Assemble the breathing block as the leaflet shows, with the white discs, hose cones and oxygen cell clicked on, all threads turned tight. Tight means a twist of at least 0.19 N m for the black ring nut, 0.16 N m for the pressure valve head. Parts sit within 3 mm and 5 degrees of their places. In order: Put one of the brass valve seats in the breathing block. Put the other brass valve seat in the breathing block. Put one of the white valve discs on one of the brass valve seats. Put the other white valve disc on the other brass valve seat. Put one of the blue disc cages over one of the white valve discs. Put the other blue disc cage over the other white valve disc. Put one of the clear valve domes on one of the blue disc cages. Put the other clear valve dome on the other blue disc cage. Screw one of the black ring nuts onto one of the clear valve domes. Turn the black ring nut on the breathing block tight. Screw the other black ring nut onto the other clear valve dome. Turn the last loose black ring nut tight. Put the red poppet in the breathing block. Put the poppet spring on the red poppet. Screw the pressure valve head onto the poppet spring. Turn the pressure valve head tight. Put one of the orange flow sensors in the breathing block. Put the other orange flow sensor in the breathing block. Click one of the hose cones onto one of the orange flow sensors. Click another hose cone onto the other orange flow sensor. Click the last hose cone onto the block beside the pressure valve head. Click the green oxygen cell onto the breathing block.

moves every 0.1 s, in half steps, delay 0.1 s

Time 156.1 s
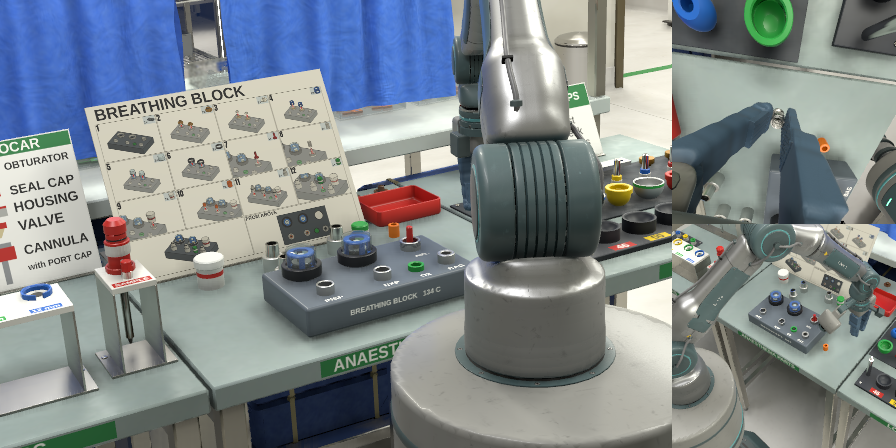C519 R543655674500600501531501405016e542528600

R420460427497488500500
R419462424497488500500
R423470429497488500500
R431480435497490500500
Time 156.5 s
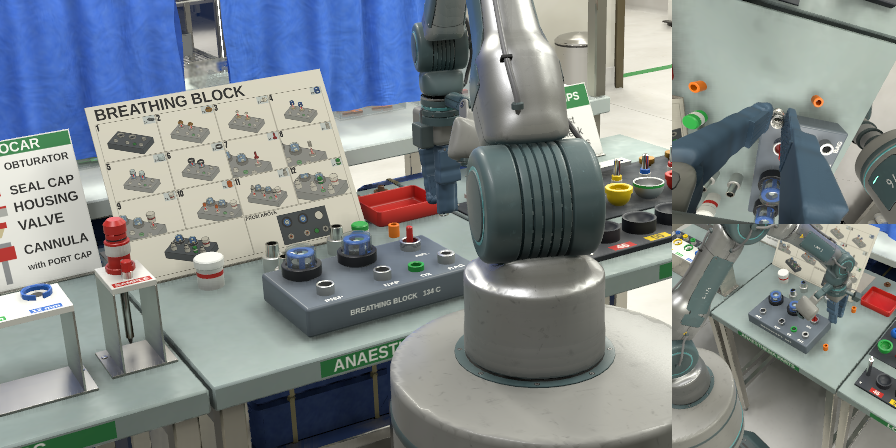C519 R527647660501600500539500408016e534518589

R446490451499492502500
R466498468
R485502484499498502500
hold
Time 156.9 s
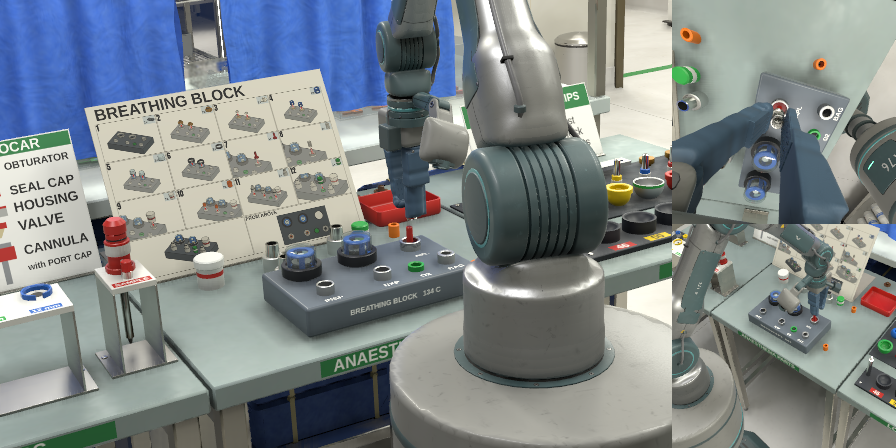C519 R515644650501600500544500410016e529514582

R500500497
hold
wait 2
R500500497
R500504497
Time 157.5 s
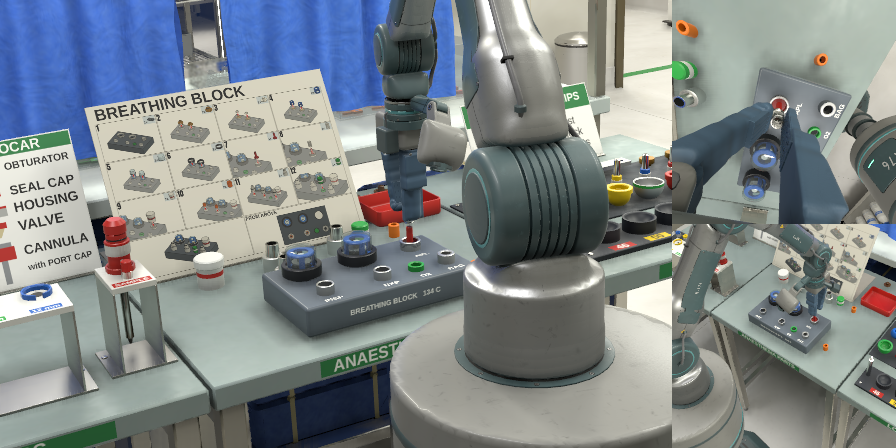C519 R515645650500600499544499410016e529514582

R501508498
R501510498
R501510498
R498508499
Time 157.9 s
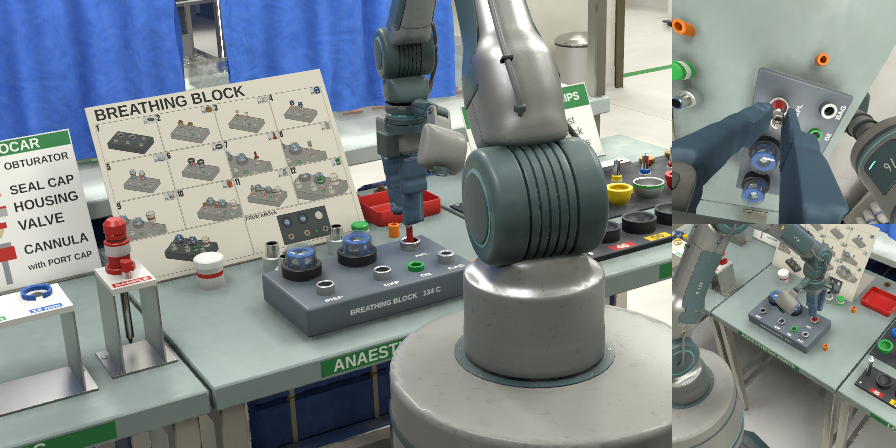C519 R515647649500600499544499410016e529515583

R498508499
R500508497
R501508498
R501508498
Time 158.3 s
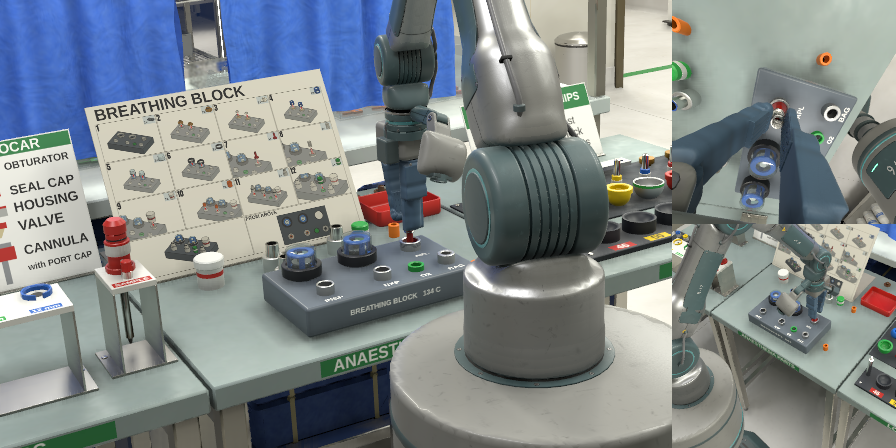C519 R515649649500600499544499410016e528516585

R501510498
R500510497
R500508497
R500508497
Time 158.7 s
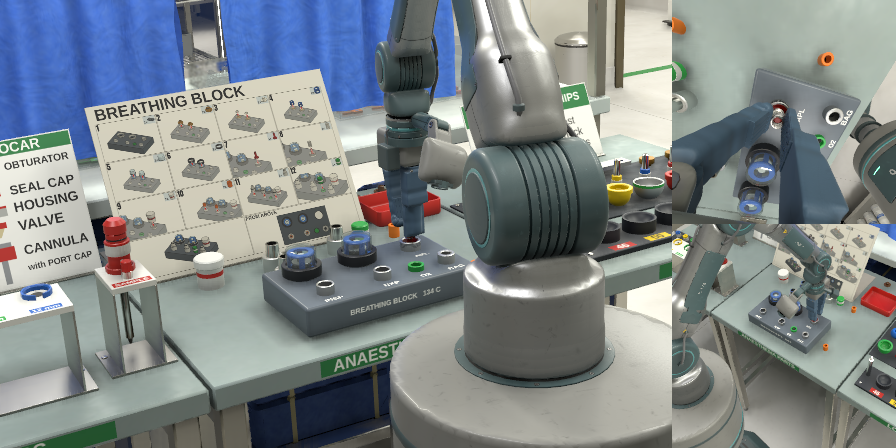C519 R515652649500600499544499410016e528517586

R501508498
R501508498
hold
R498500499501500498510
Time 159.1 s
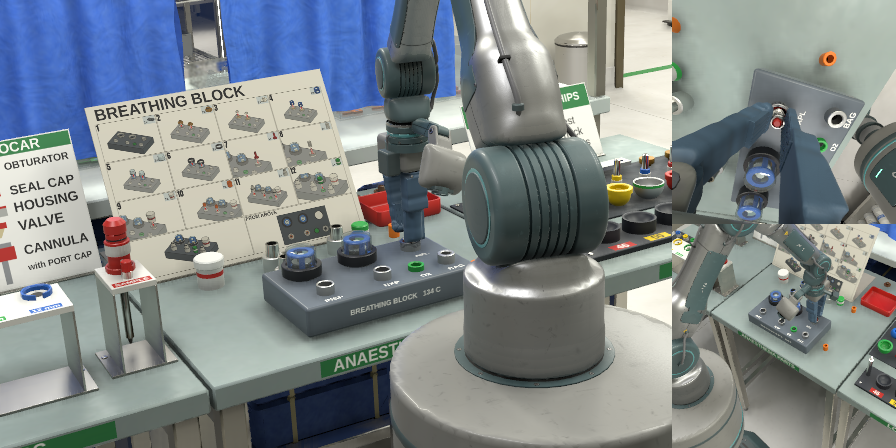C519 R515654649500600499544499410016e528518587

R498498499501500498507
R500498497500500500500
hold
hold
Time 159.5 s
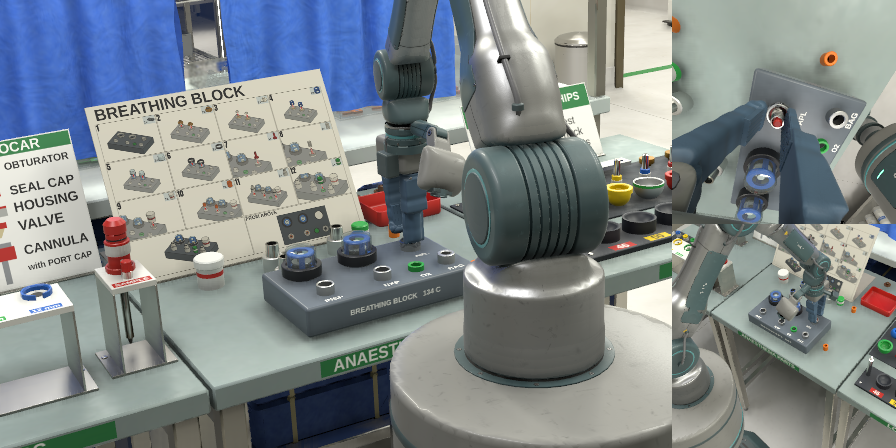C519 R515654649501600499544499410023e528518587

hold
R500496497
R500486497
R501472496
R500448497
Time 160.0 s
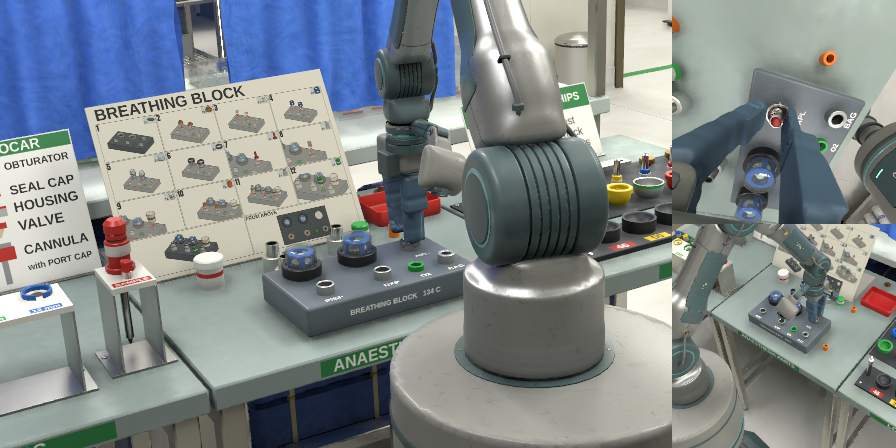C519 R515654649501600499544499410023e528517587

R497430498
R480424498
R460432498500500500533
R432450498
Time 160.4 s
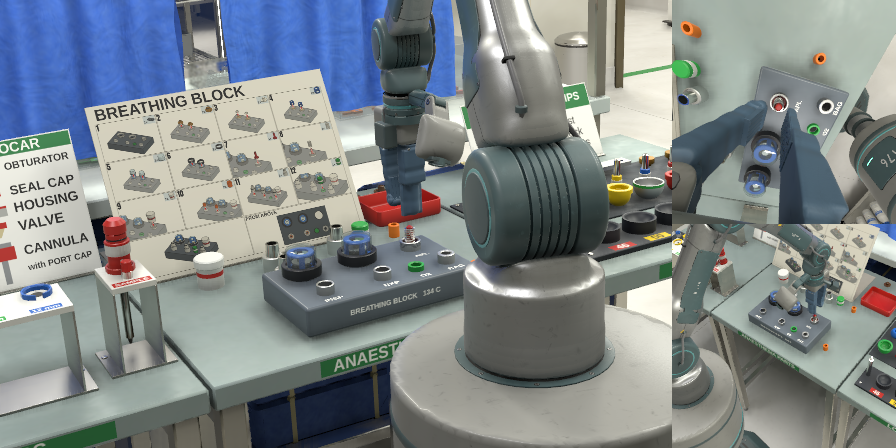C519 R513641649501600500544499410023e529512580

R414468499
R401484497
R396494496
R396502496
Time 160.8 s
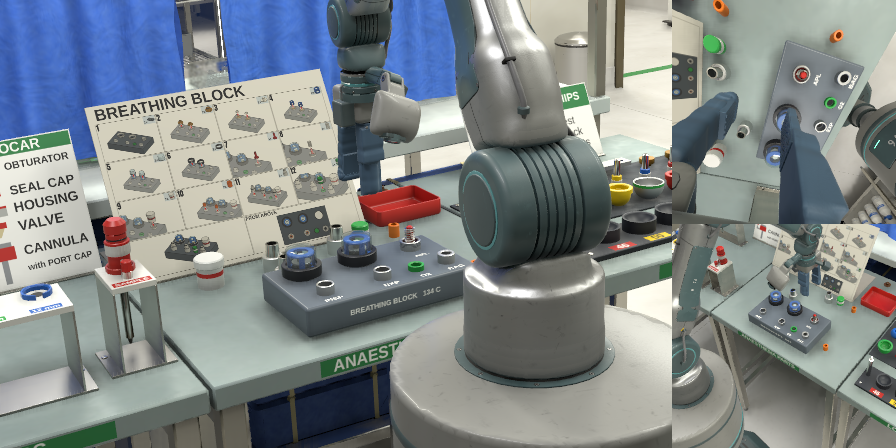C519 R497634649501600499544499410056e522512577

R398508498
R398516498
R398522498
R398524498502500504500
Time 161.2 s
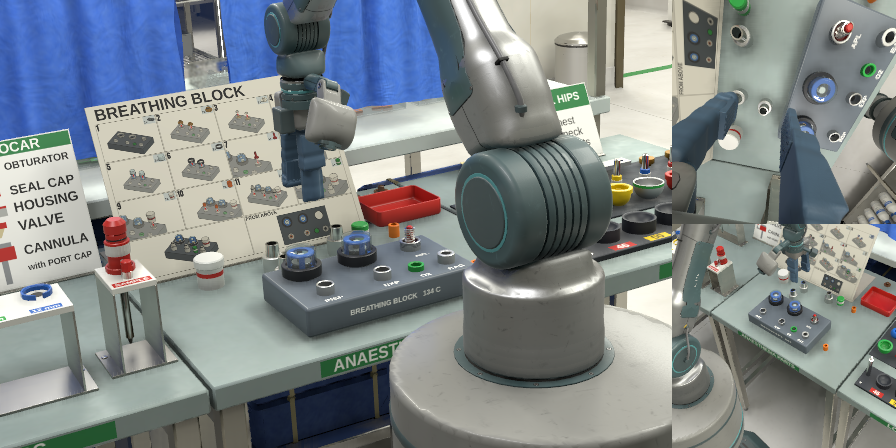C519 R475636649502600499544499410056e512516580

R400524499
R401526497
R402528498
R415532498
